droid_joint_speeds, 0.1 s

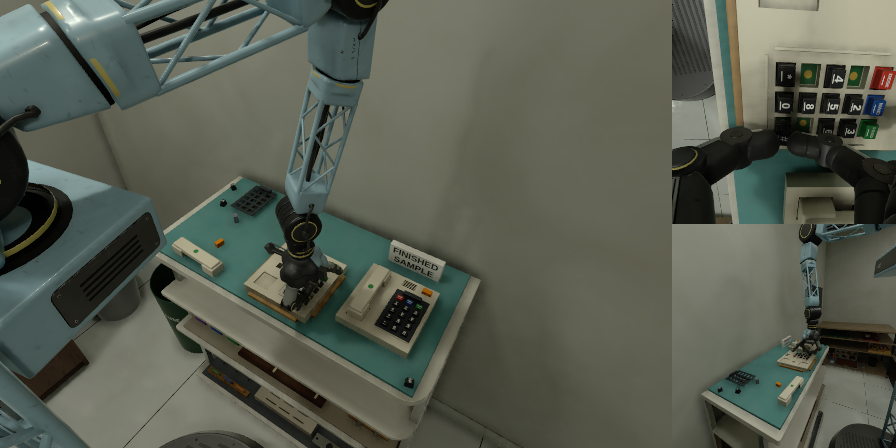R joints 29 74 6 119 20 -16 -37, 472 -169 59, 4 -1 -100, 98 -18 4, 6, tips 0 -16 158, 30 115 165, 0 13 160, -30 115 165. Torso joints 905. Base. Camera -98 -452 896, 69 25 -68, 37 -93 3

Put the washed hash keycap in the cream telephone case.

[-0.09, 0.02, -0.05, -0.06, 0.06, 0.10, 0.01, 0.99, 0.000, 0.000, 0.000, 0.000, 0.000, 0.000, 0.000, 0.000, 0.000, 0.000, 0.000, 0.000, 0.000, 0.000, 0.000, 0.00]
